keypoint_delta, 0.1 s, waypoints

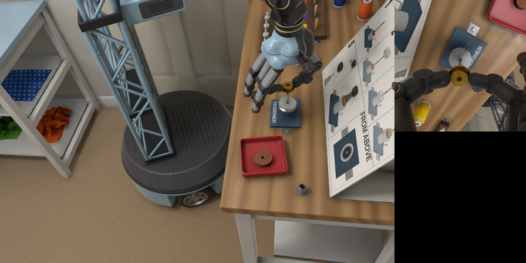R 118 665 666, 0 100 0, -97 0 -25, 25, tips 0 -26 158, 30 95 176, 0 22 160, -30 95 176. Camera 767, -13 76 63, 99 17 0

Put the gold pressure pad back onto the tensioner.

R500505501486500494515500501t500506497i500501499m500491496r500501500
